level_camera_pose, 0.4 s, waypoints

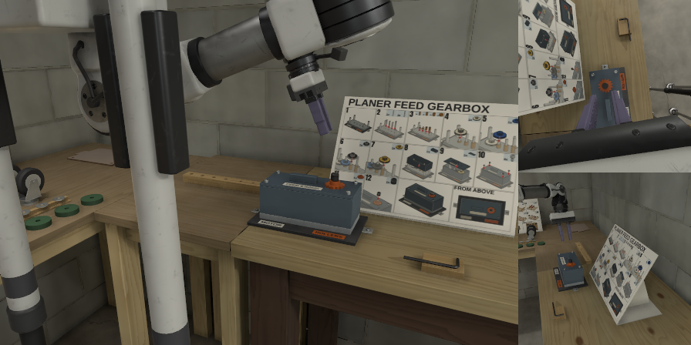R 141 170 842, 36 93 -13, -34 0 -94, 25. Base. Camera 399, 0 31 95, 100 1 0
R535543460536593487466500406025 B500500500

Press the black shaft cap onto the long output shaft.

done
